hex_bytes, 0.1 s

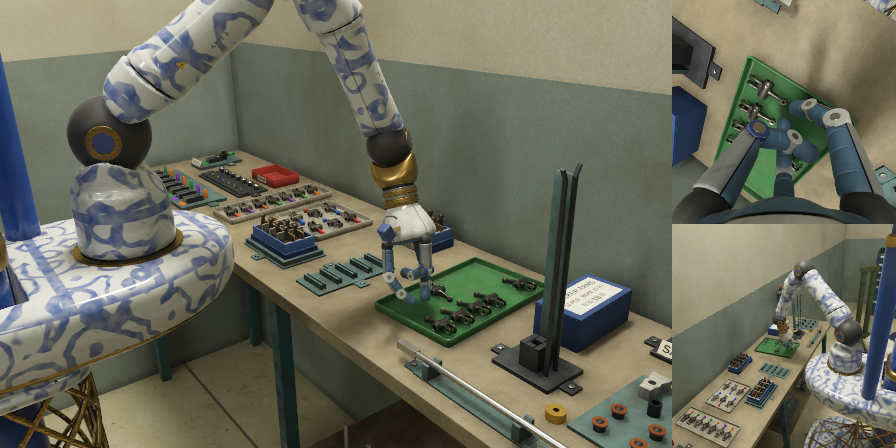R 120 490 914, 17 92 -34, -55 38 74, 23, tips 0 28 102, 14 8 147, -13 7 147. Base. Camera 539, -1 37 93, 100 4 0

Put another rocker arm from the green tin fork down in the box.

7F37D185C800800800D59800800800800800800800800800800800800
